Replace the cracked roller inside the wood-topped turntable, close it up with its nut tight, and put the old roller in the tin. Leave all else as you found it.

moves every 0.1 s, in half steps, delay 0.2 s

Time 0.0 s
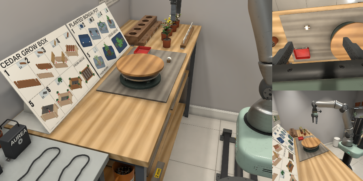C531 R549585560500600500467500406110e605538489

hold
B500496500
B500485500
B500471500
B500458500
B500448500
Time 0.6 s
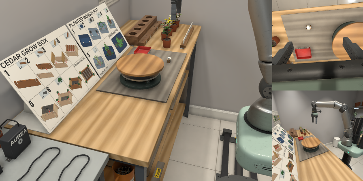C531 R551585565500600500467500406110e607538495

B500442500
B501441500
B501444500
B500450500
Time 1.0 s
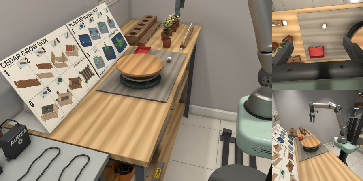C531 R559585589500600500467500406110e615538518

B500460500
B500473500
B500488500
hold
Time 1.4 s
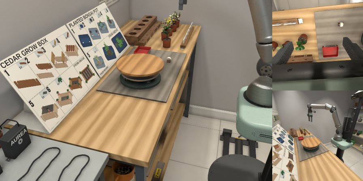C531 R565586606500600500467500406110e621538535

hold
hold
hold
hold
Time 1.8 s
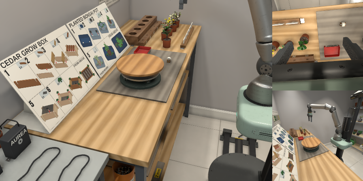C531 R565585606500600500467500406110e621538536

R497504488503498501460
R493510473507496501460
R485518450515492505460
R478526429520488507460
R476532408525486507462
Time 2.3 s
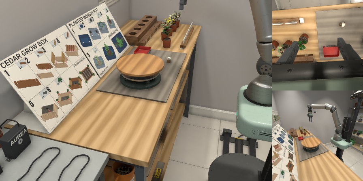C531 R564587602499600504469503405070e624535529

R472536399527484508500
R471536395527482508500
R471536395527482508500
R471536395528482510500
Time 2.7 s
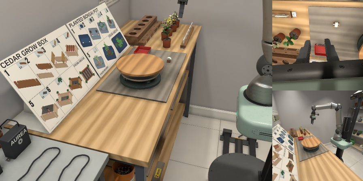C531 R558595582492597523479521404030e637530514

R471536395528484510500
R471536395527484508500
R468536394527482508500
R470534393527482508500
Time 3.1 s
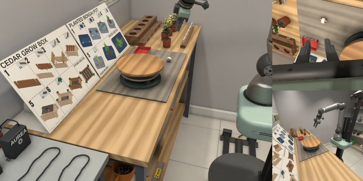C531 R551603559482589542489540409030e645530506

R470534393527484508500
R470536393527484508500
R470536393530482509500
R469536396533480510500
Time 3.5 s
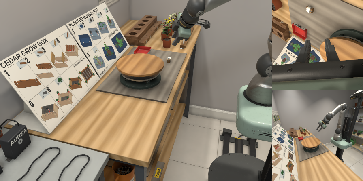C531 R544610536471577557498559419030e643530505

R469540402538476512500
R472544425547470513500
R476542449554464514500
R482540473559460516500
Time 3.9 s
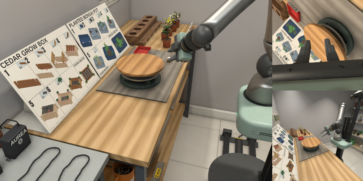C531 R537619514455557569505579439030e626532504

R486538488559460516500
R483536501553464517500
R477532508546470515500
R470524517531484513500
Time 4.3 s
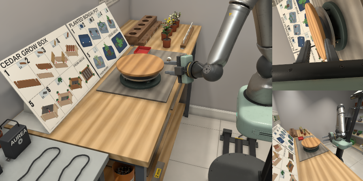C531 R533628509431519569507598480030e604540501

R465514526515494509500
R463506531504498505500
R467500529501500502500
R471500523
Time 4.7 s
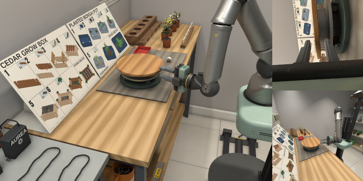C531 R526632513423501563501600500030e592548502

R477500518
R488500512
hold
hold
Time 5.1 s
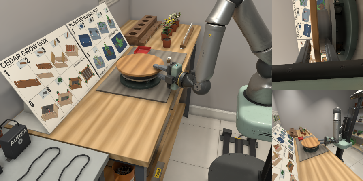C531 R521632518423500564500600500030e591548504

hold
hold
hold
R499500498
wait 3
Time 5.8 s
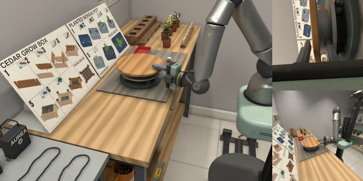C531 R520632518423500563500600500030e591548504

R500498500
R500498500500500500470
hold
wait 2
R500498500
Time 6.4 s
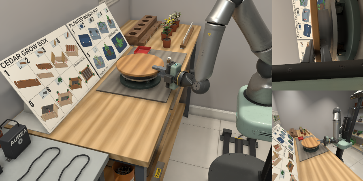C531 R520632518423500563500600500012e591548504

R500488500
R500476496
R502464480
R504462459
R507476430
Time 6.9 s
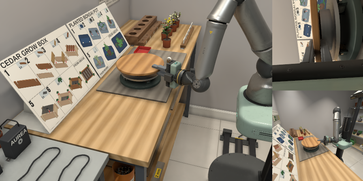C531 R521629517423502563502600499012e596545503

R509492409
R511502398e473522462
R511502398e471526458
R509502398
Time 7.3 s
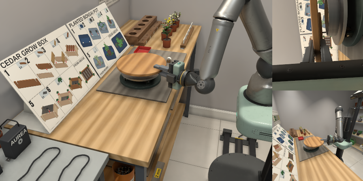C531 R522625501423501564501600499012e595546496

R510502396
R511502398
R511506398e493528433
R510514400e504530418
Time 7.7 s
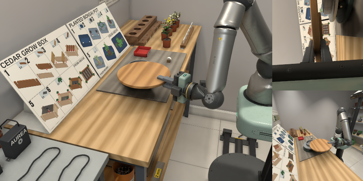C531 R524626478423501564501600499012e590551486

R509526405503498503500e511534408
R509544414e508544405
R510560422502498504500e505554409
R509568433e499560420
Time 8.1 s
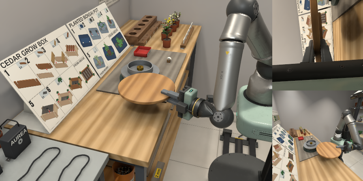C531 R526631456423501564501600500012e591559466

R506568443e504560427
R504556464e505548446
R502540480e499534468
R500524496
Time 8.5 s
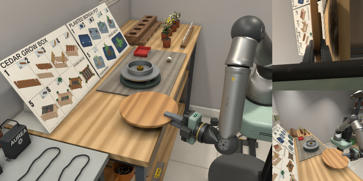C531 R527646443423500563500600500012e592571451

R499514498
R500506500
hold
hold
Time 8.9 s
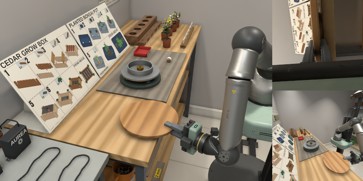C531 R527651441423500563500600500012e591575449

R500502500500502500518
hold
R500500500500500500500
hold
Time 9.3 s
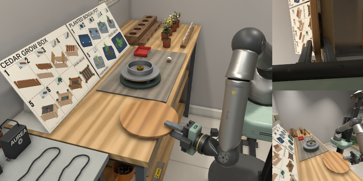C531 R527651441423500564500600500030e590575449

R502500499
R512502493
R523500484e521500482
R539498468e537498469
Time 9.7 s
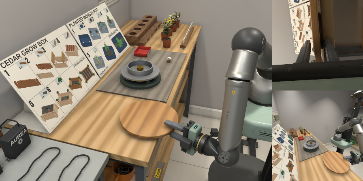C531 R528651440423500564500600500030e591575448

R549492462497502499514e537494474
R542464471480512493500
R527432486462524488500
R509412507449530483500
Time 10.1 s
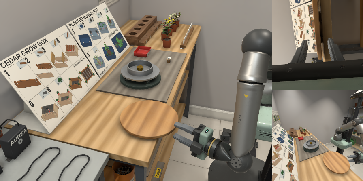C531 R537648433425505566502600494044e598571445

R495410524442534481500
R481428558443534483500
R471454584447532483500
R465480602454526485500
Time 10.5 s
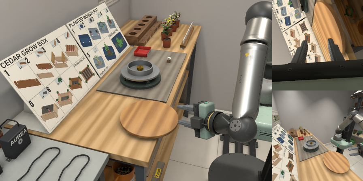C531 R537630439445543572507588453044e602553464

R463496607460522489500
R462504610465522489500
R462504610465522489500
R461502608464520487500
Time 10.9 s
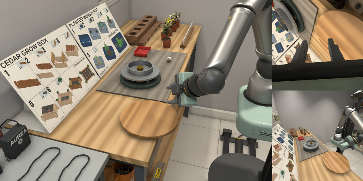C531 R529628463463569563503568427044e605543483

R461500608464520487500
R461502608465522489500
R461500608465522489500
R460500606465520489500
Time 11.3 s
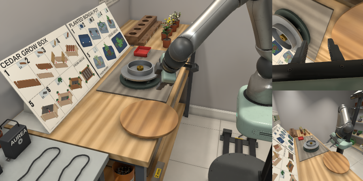C531 R521629487479586546495546411044e606539498

R460500606465520489500
R462500605465520489500
R461498603465520489500
R464498594467520490500
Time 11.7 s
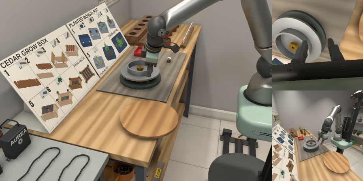C531 R513628510492597523483521404044e602541510

R467500581473516492500
R477500558481512495500
R487500536488508497500
R495498515
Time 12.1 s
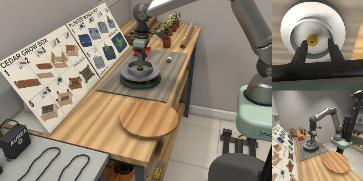C531 R506628528499600503472502404044e595547522

hold
R500500500500500500500
hold
R500502500
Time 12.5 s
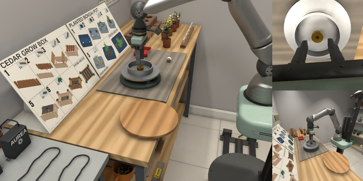C531 R506628530500600500470500405044e594548524

R499508498500492500500e499504509
R500518500500482500500
R501528502500476500500
R502532499500474500500
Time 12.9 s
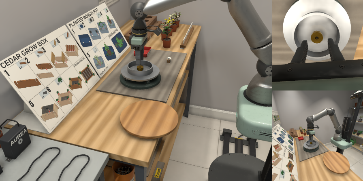C531 R506630530500600500477500403044e593549525

R503534501500480500500
R501532502500488500500
R499524498
R499516498
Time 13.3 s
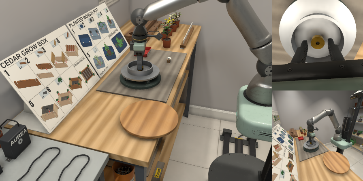C531 R506637530500600500491500400044e592550527

hold
R500502500
R500500500500500500460
R500500500500500500460
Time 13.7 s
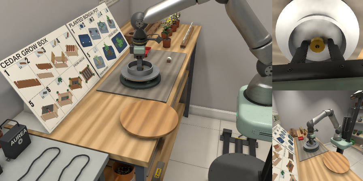C531 R506639530500600500492500400044e591551527

R500500500500500500468
hold
R500500500500498500500
R500500500500492500500
R500500500500482500500
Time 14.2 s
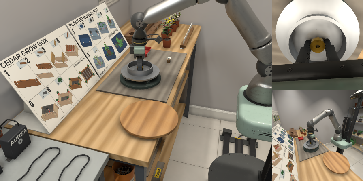C531 R506639530500600500492500400030e591551527

R500500500500472500500
R500500500500464500500
R500500500500460500500
R500500500500462500500
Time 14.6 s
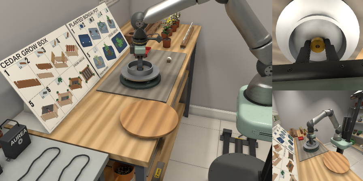C531 R506639530500600500507500400030e592551528

R500500500500468500500
R500500500500474500500
R500500500500466500500
R500500500500450500500
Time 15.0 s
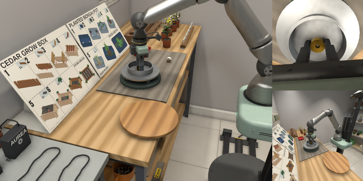C531 R506639530500600500532500405030e592551530

R500500500500424500500
R500500500500402500500
R500500500500394500500
R500500500500392500500
